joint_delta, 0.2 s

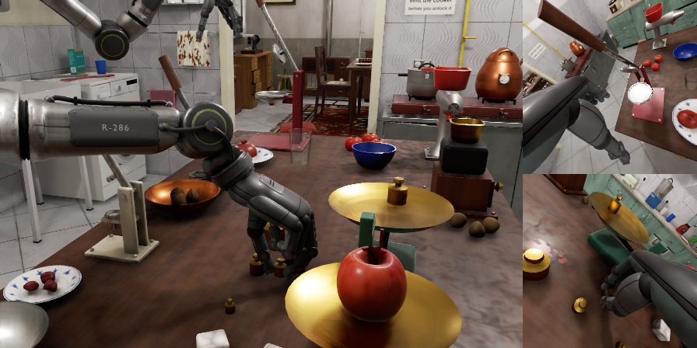R joints -6 43 90 22 -53 37, 488 -631 39, 0 0 -100, 86 -50 0, 11, tips 18 39 148, 29 66 150, 7 68 149, -12 49 70, -25 48 63. L joints 42 18 102 15 -105 14, 729 265 367, 0 0 -100, -100 0 0, 114, tips 18 13 147, 25 -124 148, 5 -124 149, -15 -125 145, -33 -123 122. Torso joints 932. Camera 190 -1195 403, 40 86 -32, 90 -43 -1

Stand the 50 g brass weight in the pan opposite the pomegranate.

R520535556489404592489t502511497i499493498m500496498r499501498l500500499 L500500501500500500500
